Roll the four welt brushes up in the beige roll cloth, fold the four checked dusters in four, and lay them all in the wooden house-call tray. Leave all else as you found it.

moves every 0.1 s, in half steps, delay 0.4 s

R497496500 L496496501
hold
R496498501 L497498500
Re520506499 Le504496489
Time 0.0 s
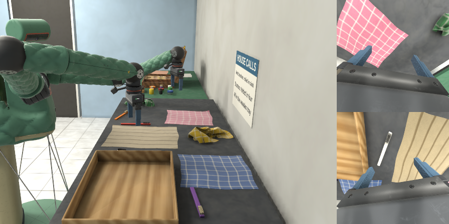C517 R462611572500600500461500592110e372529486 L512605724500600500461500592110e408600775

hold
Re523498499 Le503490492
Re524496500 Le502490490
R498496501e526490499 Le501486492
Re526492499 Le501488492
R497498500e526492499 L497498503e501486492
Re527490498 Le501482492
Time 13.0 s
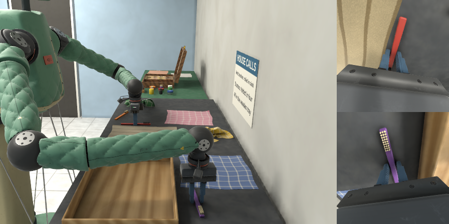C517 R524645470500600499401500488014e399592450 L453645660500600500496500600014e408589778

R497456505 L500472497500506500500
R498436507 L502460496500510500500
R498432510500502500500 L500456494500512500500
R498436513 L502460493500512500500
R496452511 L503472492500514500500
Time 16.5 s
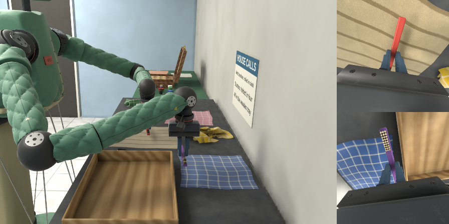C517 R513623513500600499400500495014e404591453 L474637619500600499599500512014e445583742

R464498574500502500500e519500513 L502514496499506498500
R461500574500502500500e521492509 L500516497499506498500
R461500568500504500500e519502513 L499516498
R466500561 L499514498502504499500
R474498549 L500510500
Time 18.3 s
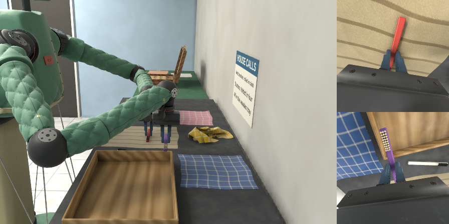C517 R498624545500600500400500499014e409592458 L475645616500600500600500501014e445585739

L497498503500500500510
hold
hold
hold
hold
hold
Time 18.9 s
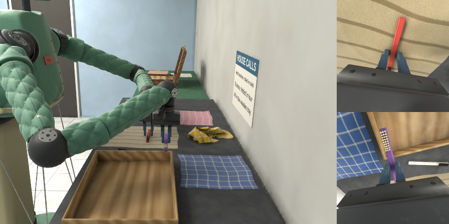C517 R498624545500600500400500499014e409592458 L475645616500600500600500501024e445585739

hold
R495496507 L497478503
R494494511 L497458505
R492494518 L495448510
R488494523 L493454514500500500504e507476508
R486496533 L490464522
R487498543e524500519 L485474529500502500500
R485502558e531502526 L477480544500504500500
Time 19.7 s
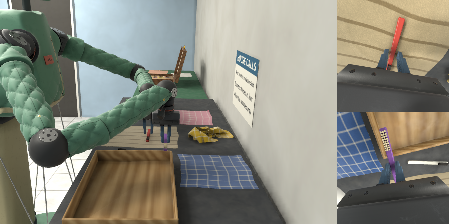C517 R497624546500600500400500499014e410593458 L475640617500600500600500501024e446583740

R484502570e538500531 L469482559500506500500
R480506586e542514545 L461484574500506500500
R479506592e548508549 L456486581500508500500
R477510599e550514557 L453486589500510500500
R479512601e552508560 L448488596500510500505
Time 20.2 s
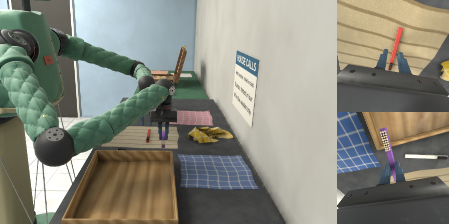C517 R494625557500600500400500499014e415593463 L471632625500600500600500499028e442577750

R479514603e551514567 L445490598501510502500
R480512605e550514570 L443490600501510502504
R480514599e552498563 L445490598501510502500
R482514590e550494560 L447492594500510500500
R483514578e537508558 L448494590500510500500
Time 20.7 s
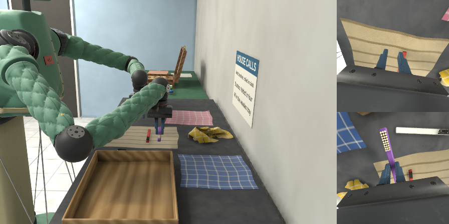C517 R489628581500600499400500499014e427595477 L459629647501600500600499491032e426571772

R484516567e526520557 L450496580501510502500
R488516553 L455494571501508502500
R492514536 L462494557500506500500
R494516524 L465498551500506500505
R495516515502500499500 L466498546501506502500
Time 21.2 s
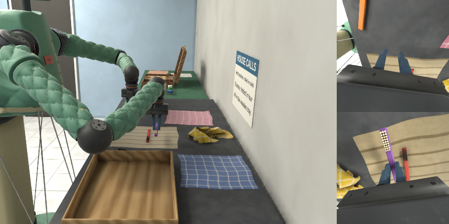C517 R485632605500600499400500499014e438597492 L446628672501600500598499482032e402562792

R496518511 L469500543501506502500
R496520511 L469502540500506500497
R497522508 L469504540500506500500
R497520508 L472504538500504500500
R497518505 L475504532500504500500
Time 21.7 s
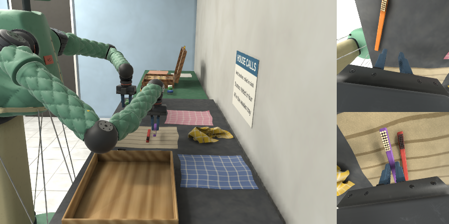C517 R483637614500600500400500499014e439600497 L436628687500600500597500476037e384556802

R497516505500502500500 L478504524500504500500
R498512501 L483502517
R498508501 L488500510502502499500
L494498505
L496498501
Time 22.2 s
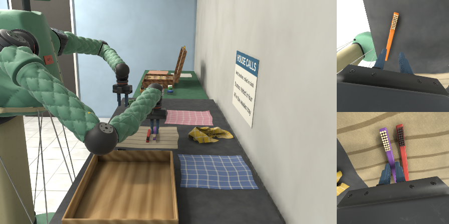C517 R483643616500600500400500499014e438603499 L429630697500600499596500471034e371550807

hold
R497498497
hold
hold
L499496496
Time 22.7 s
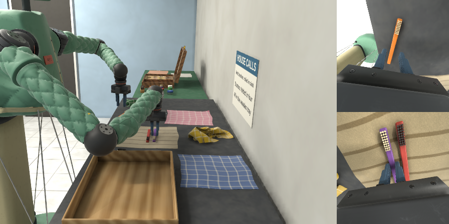C517 R483645617500600500400500500014e438604500 L428630699500600500595500470034e368549808

R498498494 L500496494
hold
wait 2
R499496498500500500514
R499498498500500500507
R499498498
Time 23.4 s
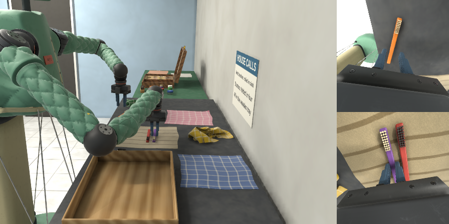C517 R483645616500600500400500500014e438604499 L428630699500600500595500470034e369550807

hold
hold
hold
R497476497 L497504497
R498456494 L497512497500500500503
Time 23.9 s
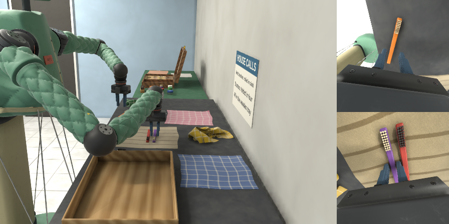C517 R483645616500600500400500500021e438604499 L428630699500600500595500470034e369550807

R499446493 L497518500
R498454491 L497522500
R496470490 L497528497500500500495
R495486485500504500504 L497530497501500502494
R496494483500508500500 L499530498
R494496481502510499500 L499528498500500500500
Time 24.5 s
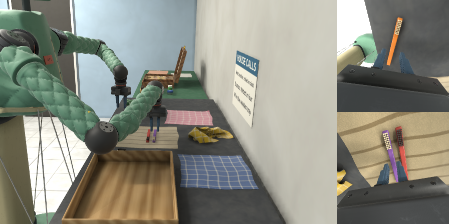C517 R483636615500600500400500500021e440600498 L428634699500600500595500470037e369551807

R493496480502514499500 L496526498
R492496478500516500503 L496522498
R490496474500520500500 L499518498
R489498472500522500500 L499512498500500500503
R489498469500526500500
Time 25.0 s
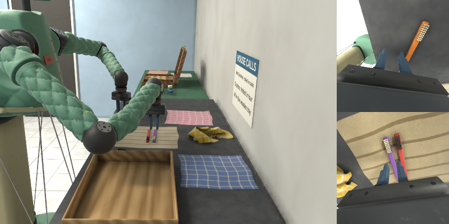C517 R482635611501600500400501508021e438600495 L428642699500600500595500470031e371554806

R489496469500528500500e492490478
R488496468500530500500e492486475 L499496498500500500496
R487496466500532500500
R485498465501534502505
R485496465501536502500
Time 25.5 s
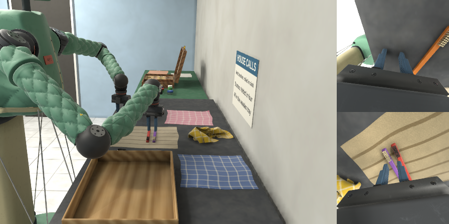C517 R480634604501600500404501528024e433601489 L428645699500600500595500470034e371555806

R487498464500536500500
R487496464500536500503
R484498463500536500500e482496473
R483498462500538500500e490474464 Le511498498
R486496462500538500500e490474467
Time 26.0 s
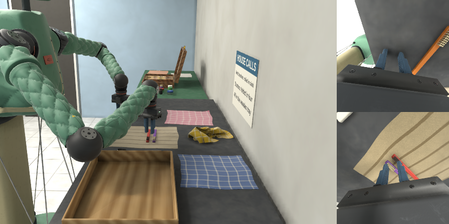C517 R477634596500600500417500556029e427602482 L428645699499600500595500470030e371555806

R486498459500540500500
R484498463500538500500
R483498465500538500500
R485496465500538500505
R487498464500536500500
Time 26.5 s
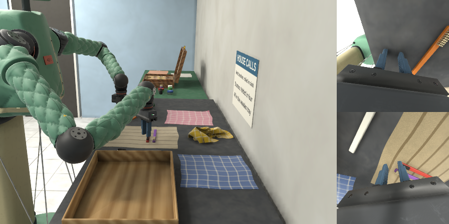C517 R474634586500600500442500581027e422598473 L428645699499600500595500470030e372554806

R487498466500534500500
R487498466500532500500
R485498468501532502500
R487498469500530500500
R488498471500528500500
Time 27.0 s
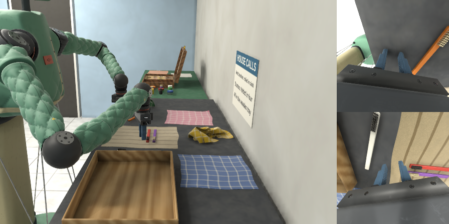C517 R470634577500600500471500596032e414599466 L428645699499600500595500470030e372554806

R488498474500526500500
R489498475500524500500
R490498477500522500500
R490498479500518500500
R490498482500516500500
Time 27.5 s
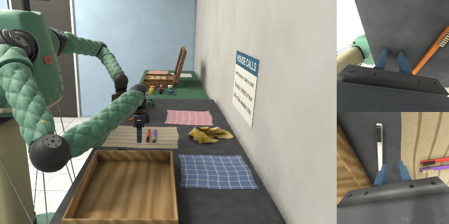C517 R467634570500600500498500600032e407600461 L428645699499600500595500470030e372554806

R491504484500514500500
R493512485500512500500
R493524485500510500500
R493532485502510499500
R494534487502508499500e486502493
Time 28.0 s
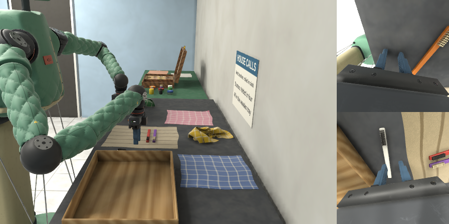C517 R465634565500600500515500599032e403599457 L428645699499600500595500470030e372554806

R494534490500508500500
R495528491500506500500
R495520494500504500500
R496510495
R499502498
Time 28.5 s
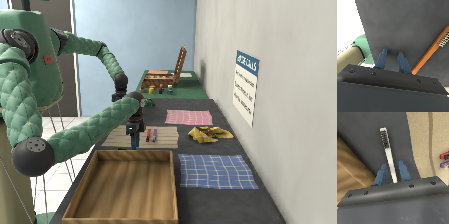C517 R464642562500600500523500597032e398600455 L428645699499600500595500470030e372554806

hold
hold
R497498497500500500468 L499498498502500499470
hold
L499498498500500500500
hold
